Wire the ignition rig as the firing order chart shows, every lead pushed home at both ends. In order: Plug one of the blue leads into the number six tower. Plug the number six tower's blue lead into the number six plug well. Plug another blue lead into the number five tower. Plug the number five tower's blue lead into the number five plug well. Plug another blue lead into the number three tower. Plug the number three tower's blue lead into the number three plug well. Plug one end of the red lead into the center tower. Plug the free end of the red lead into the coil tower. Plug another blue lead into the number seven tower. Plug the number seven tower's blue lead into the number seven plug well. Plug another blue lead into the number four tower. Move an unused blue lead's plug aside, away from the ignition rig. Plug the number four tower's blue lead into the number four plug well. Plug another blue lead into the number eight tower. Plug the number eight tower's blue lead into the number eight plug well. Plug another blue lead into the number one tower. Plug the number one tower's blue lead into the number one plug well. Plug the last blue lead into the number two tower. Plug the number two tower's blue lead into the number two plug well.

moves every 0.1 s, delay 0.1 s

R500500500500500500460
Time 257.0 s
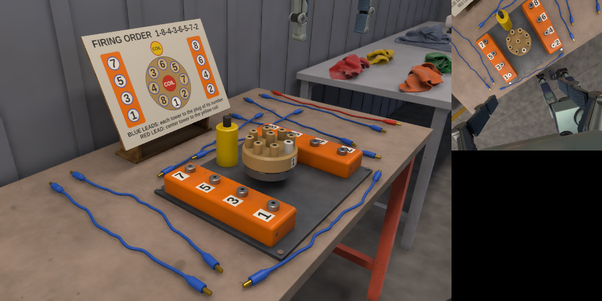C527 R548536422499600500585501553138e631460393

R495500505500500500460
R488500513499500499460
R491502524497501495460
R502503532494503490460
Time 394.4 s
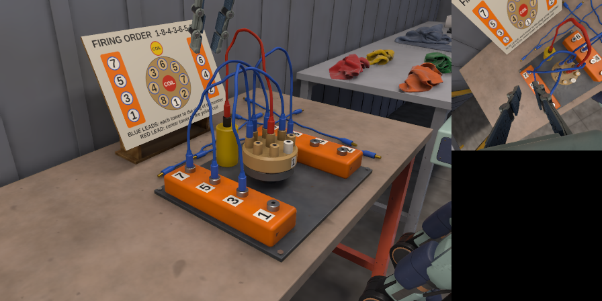C527 R495538432478596516586512549032e595480439

R551497518483497489500
R553500519484497489500
R553502519484497488500
R552504519484497488500
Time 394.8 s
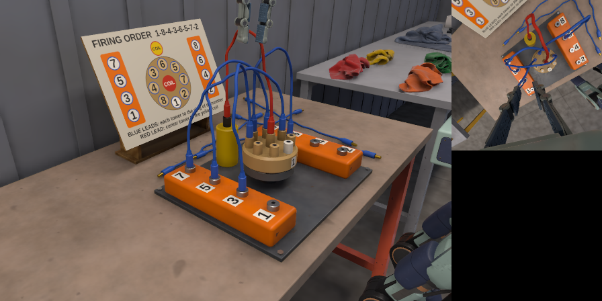C527 R520536441494599489585511551032e613468453

R552507520485497488500
R553509521485497488500
R551511521486497488500
R550514522486496488500
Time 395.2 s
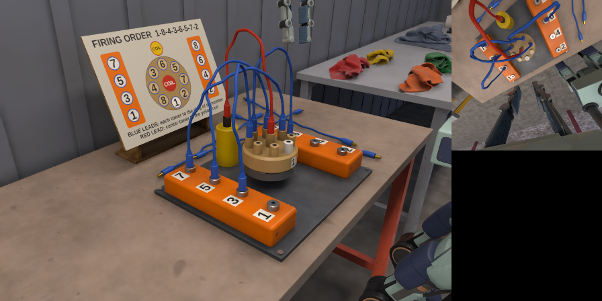C527 R540539449509595469584509553032e620465457

R549517522487495488500
R548519522488495488500
R545523522489495488500
R544527524490495489500
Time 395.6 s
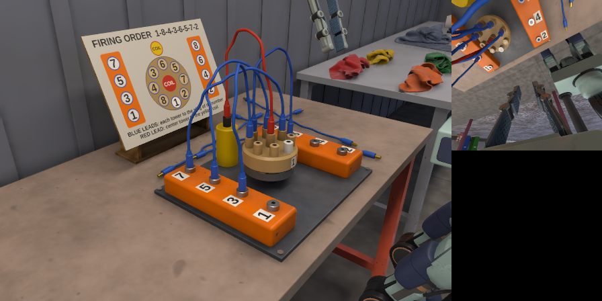C527 R564547459528583451582507557032e622465464

R541532524491495490500
R538535523492495491500
R533539522494494492500
R529542522496493494500
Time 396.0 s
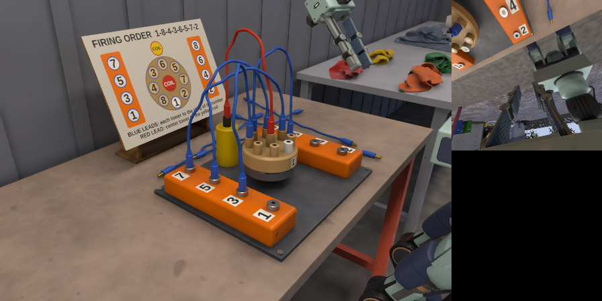C527 R581561469542571443578504563032e616469472

R524545521497494495500
R520547521498494496500
R517549520499494497500
R516549520500494498500
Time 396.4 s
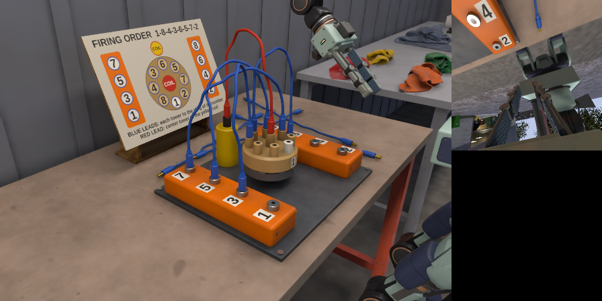C527 R590578478551565444573502569032e608475479

R516550520500494499500
R515550520500494499500
R514548518501495499500
R514546517501496499500
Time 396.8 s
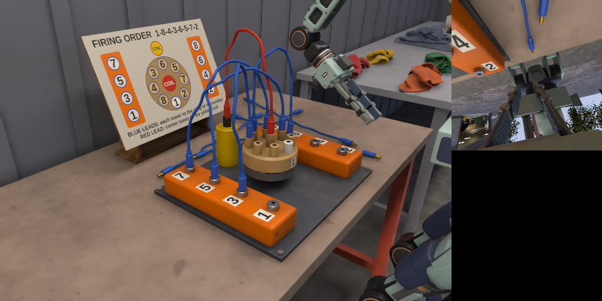C527 R597600486558562447567501575032e598488489

R511539514500497499500
R507529510
R503517506
hold
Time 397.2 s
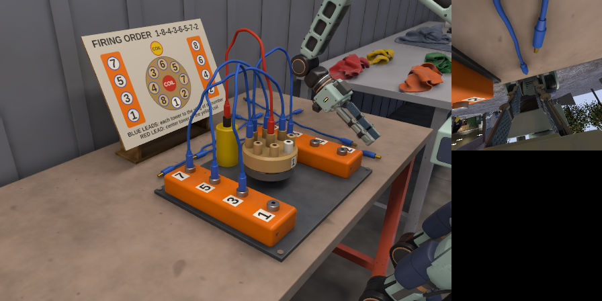C527 R601617493561561449564500577032e591500496

hold
R500499500
hold
R500503500
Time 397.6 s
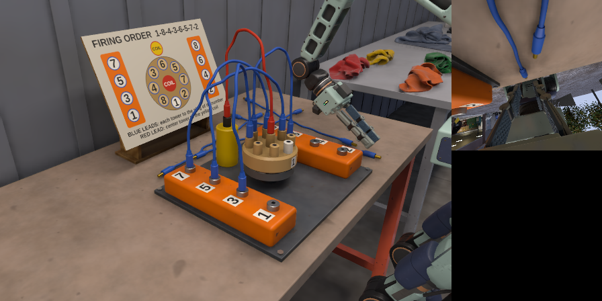C527 R601619493561561450563500577032e591501497

R500510501501500501500
R500514501
R501515501
R501514501500500501500
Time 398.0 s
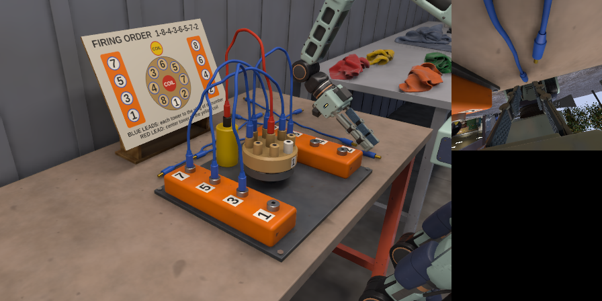C527 R601622494561562450563500577032e590503498

R500512500
R500509500
hold
hold
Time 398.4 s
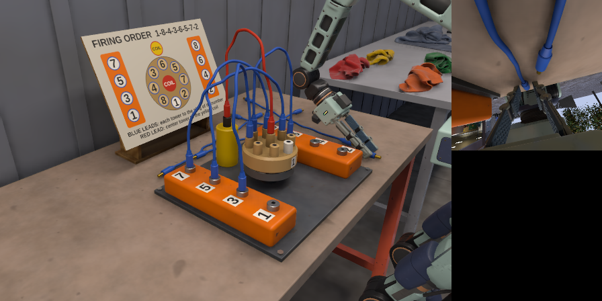C527 R602628494560562450563500577032e588507499

R500500500500500500468
hold
hold
hold
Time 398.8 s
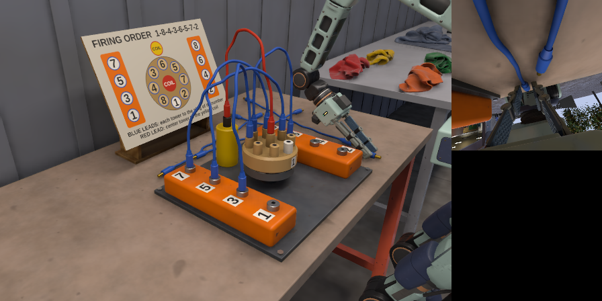C527 R602628494560562450563500577017e588507499

hold
hold
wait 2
R499489497501500501500
R498476492502501501500
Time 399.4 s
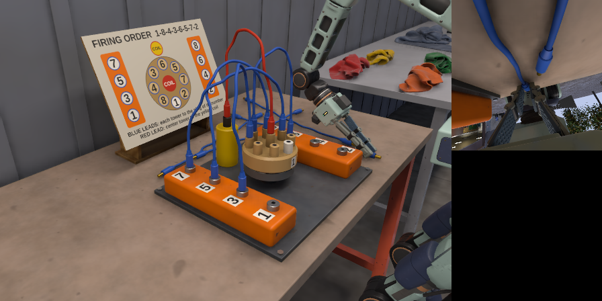C527 R602628494560562450563500577016e588507499

R493465485504505503500
R487460480506508505500
R482459476508510506500
R478461473509512506500
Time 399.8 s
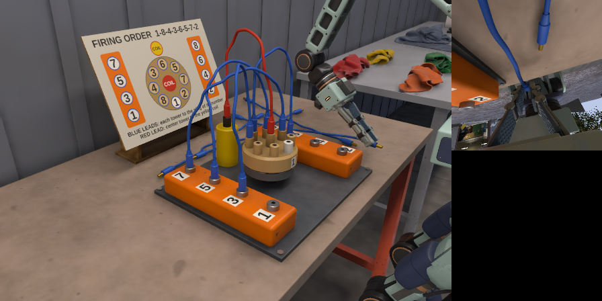C527 R599614488554569451568499573016e595492492

R476466473510513506500
R476470474511513506500
R476475474511513506500
R476480475511513506500
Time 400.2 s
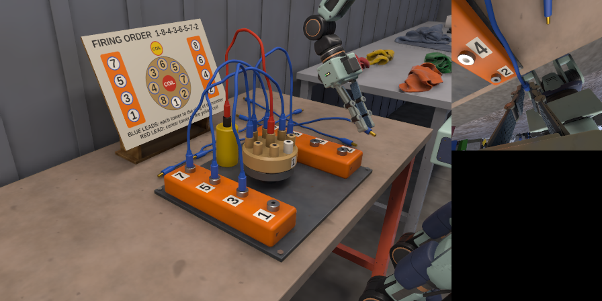C527 R589599476538581455581495559016e608474477

R477484476511513506500
R477488477511513507500
R477491478512513507500
R477493479512512507500
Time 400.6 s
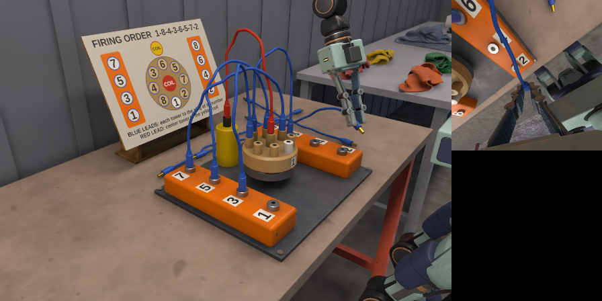C527 R578591464519592465592495539016e622464462

R477496479512512507500
R478498479512512507500
R478500479513512507500
R478502479513511508500
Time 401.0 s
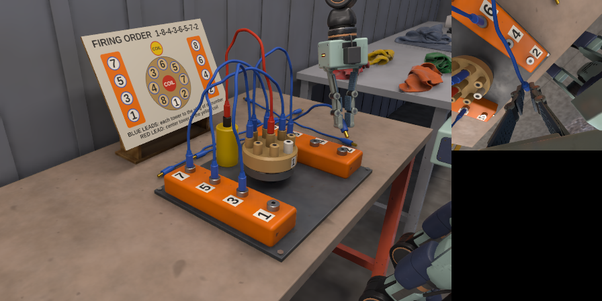C527 R568590455505598481598500521016e629462455

R477504479513511508500
R477505480514511507500
R476506480515510507500
R474506479515509507500
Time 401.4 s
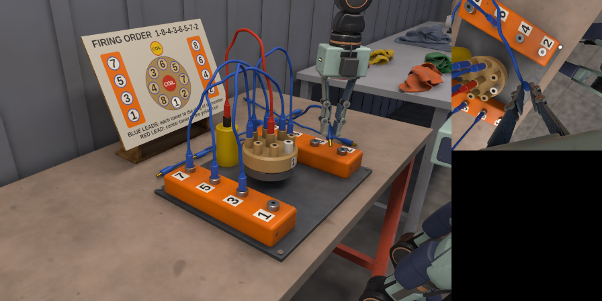C527 R558591446492600501600507506016e627462449

R472504479516508505500
R470502480517507504500
R467499483518504503500
R466496486519500502500
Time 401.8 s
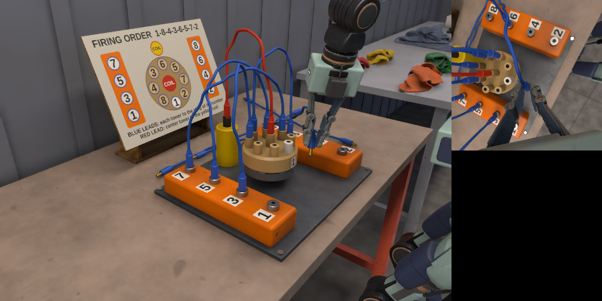C527 R548593437488597522599513499016e618466440

R467491491517496499500
R469487497515492497500
R472483504514489495500
R475483509512487495500
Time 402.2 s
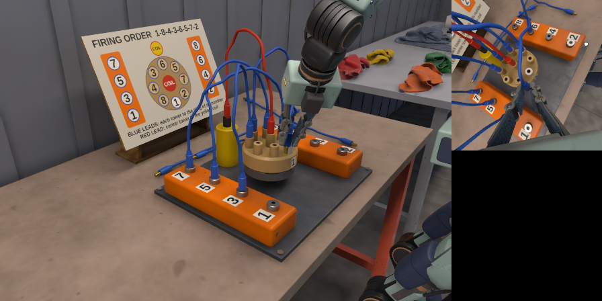C527 R532589433486587547599510509016e605476427

R475488514511487495500
R476495517510488496500
R483504516507492497500
R491509512504496499500
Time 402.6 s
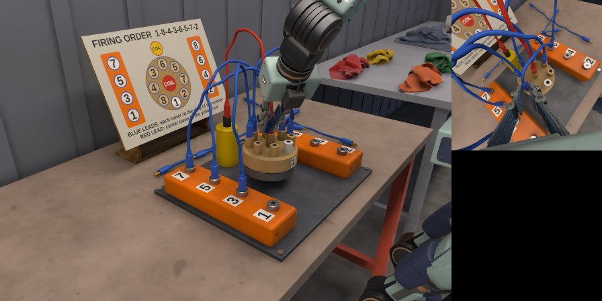C527 R523585438483581557597502526016e601479426

R496507507
hold
hold
hold
